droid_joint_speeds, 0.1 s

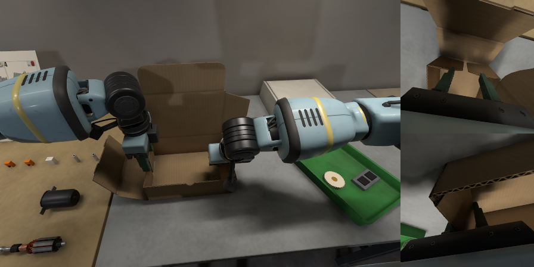R joints 112 32 -105 114 60 -74 89, 492 -109 34, 37 0 -93, -1 100 0, 27. L joints 114 30 -94 102 88 -85 -19, 488 113 91, 3 0 -100, 100 0 3, 57. Torso joints 434. Base. Head -5 46. Camera 177 -7 496, 69 -6 -72, -9 -100 0

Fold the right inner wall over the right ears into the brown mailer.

[0.00, 0.14, 0.00, 0.09, -0.03, 0.06, -0.05, 0.80, 0.00, 0.00, 0.00, 0.02, 0.00, 0.00, 0.02, 0.47, 0.000, 0.000, 0.000, 0.00, 0.00, 0.00]
